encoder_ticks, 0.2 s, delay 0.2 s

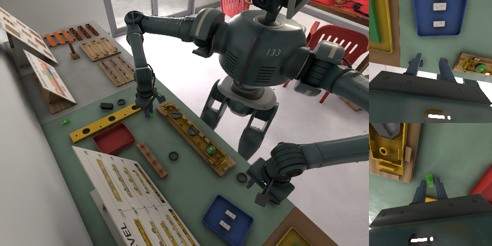R joints 70 81 -88 127 -103 78 -53, 326 -328 25, 0 1 -100, 98 18 0, 23. L joints 109 44 -115 103 -79 76 -145, 459 206 113, 0 -1 -100, -34 -94 1, 45. Torso joints 368. Base. Camera 776 105 707, -56 -30 -77, -52 85 5
2843,2971,1050,3496,876,2930,1443,23,3289,2553,736,3223,1150,2907,395,45,368,0,0,2048

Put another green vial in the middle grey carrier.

2837,2969,1047,3494,869,2923,1444,23,3289,2553,736,3223,1150,2907,395,45,368,0,0,2048
